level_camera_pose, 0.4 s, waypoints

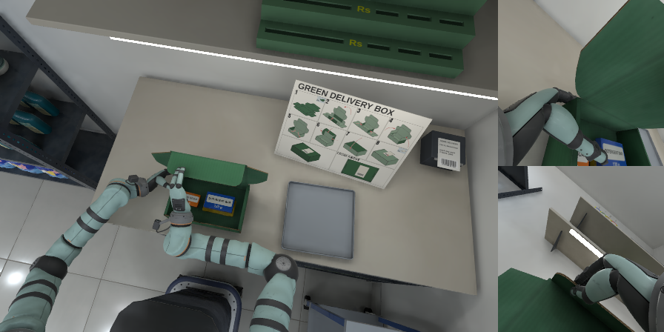R -191 780 266, 2 26 96, 5 -96 26, 0, tips 13 33 104, 18 42 105, 3 44 105. L -223 941 287, 98 12 -18, -10 -51 -85, 81, tips 12 10 103, 18 -89 104, 4 -90 105. Base. Camera 1861, 1 94 34, 100 -1 0
R452695317502526596505404526000t500500500i500500500m500500500 L444735322598512482490449415081t500500500i500500500m500500500 B500500500

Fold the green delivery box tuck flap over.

R452697318502526597505403526000t505535477i497474483m501485491 L444735322598512481490449415081i500501500m500502500
